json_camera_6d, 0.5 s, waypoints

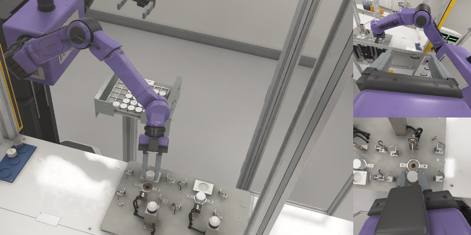R -85 180 1283, -11 99 8, -99 -10 -7, 30. L -169 -411 1493, -36 75 -55, -92 -36 12, 94. Camera 1074, 9 -70 -71
{"right": {"position": [-0.085, 0.180, 1.283], "rotation": [0.056, 0.091, -0.994, -0.993, -0.100, -0.065], "gripper": 0.030}, "left": {"position": [-0.169, -0.411, 1.493], "rotation": [0.114, -0.552, -0.826, -0.924, -0.363, 0.115], "gripper": 0.094}}

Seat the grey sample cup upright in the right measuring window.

{"right": {"position": [-0.083, 0.162, 1.254], "rotation": [0.035, 0.168, -0.985, -0.994, -0.095, -0.052], "gripper": 0.024}, "left": {"position": [-0.169, -0.411, 1.493], "rotation": [0.114, -0.552, -0.826, -0.925, -0.363, 0.115], "gripper": 0.094}}
